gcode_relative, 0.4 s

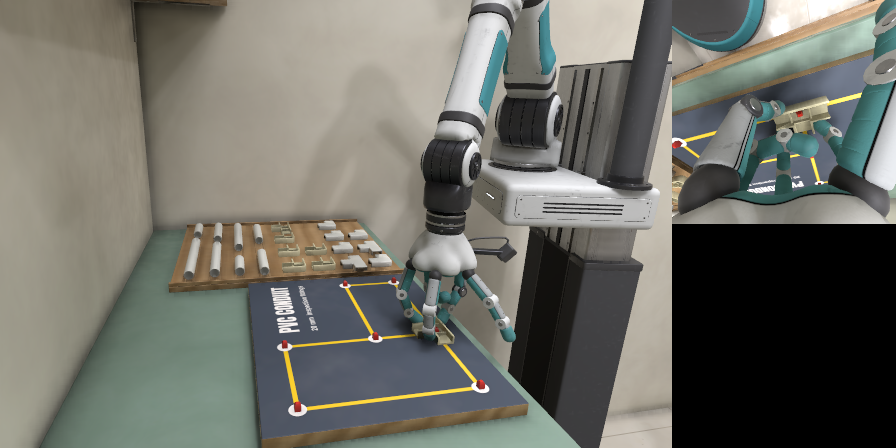R 306 363 34, 0 2 -100, 85 53 1, 43, tips 0 -12 145, 111 -36 130, 28 39 146, -18 23 146, 20 6 93. Base. Camera 468 1034 387, 1 -96 -28, -100 -1 3

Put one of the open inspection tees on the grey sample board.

G91 G1 X0.0 Y0.0 Z0.0 A0.0 B0.0 C0.0 S64.7
M100 (thumb) 0.0 -18.9 2.5
M100 (middle) 11.2 16.8 0.5
M100 (ring) -8.9 15.4 2.5
